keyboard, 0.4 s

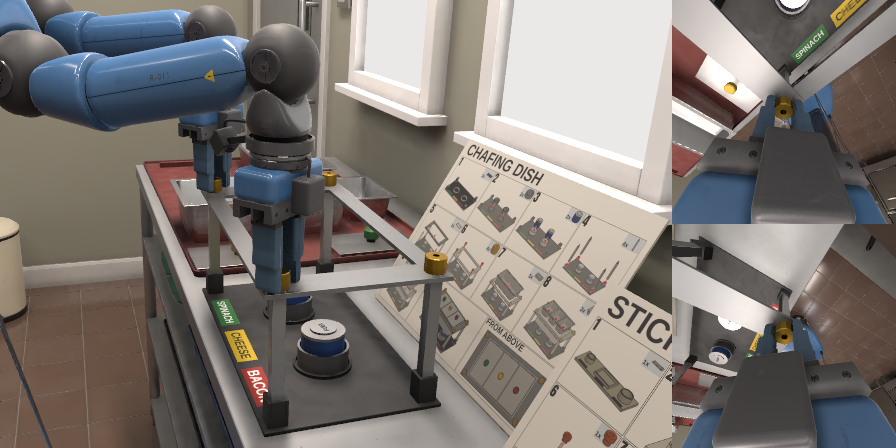R -49 298 701, 0 100 0, -51 0 -86, 26. L -178 296 1058, 1 100 0, -56 0 -83, 25. Base. Camera 490, 1 32 95, 100 -4 0

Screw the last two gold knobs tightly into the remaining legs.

R> d1 e37 x12 L> e37 x11
